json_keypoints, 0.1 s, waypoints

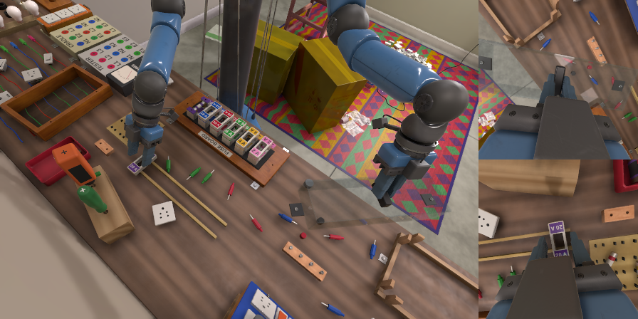R 663 -176 902, 37 -20 -91, -47 -88 0, 48. L 709 457 1054, 32 9 -94, 27 -96 0, 18. Base. Camera 1002 107 1529, -53 1 -85, -16 98 11
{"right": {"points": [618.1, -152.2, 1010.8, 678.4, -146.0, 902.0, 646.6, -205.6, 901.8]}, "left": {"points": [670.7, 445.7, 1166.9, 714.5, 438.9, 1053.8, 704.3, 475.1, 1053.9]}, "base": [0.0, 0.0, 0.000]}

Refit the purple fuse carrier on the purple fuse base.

{"right": {"points": [618.2, -152.2, 993.4, 678.7, -145.9, 884.6, 646.9, -205.5, 884.4]}, "left": {"points": [669.1, 445.0, 1167.7, 711.1, 446.3, 1054.9, 705.9, 465.6, 1054.9]}, "base": [-0.1, 0.6, 0.000]}
